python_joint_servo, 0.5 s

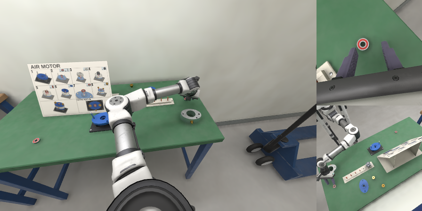R joints -20 89 90 97 120 67 -54, 821 -320 47, 52 -29 -80, -48 -87 0, 48. Torso joints 599. Camera 252 -13 545, 72 -12 -69, -16 -99 0
arm.servo_j([-0.342, 1.560, 1.568, 1.691, 2.088, 1.170, -0.946])
arm.gripper.move(0.048)
torso.move(0.599)

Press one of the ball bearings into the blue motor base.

arm.servo_j([-0.344, 1.551, 1.574, 1.646, 2.093, 1.150, -0.925])
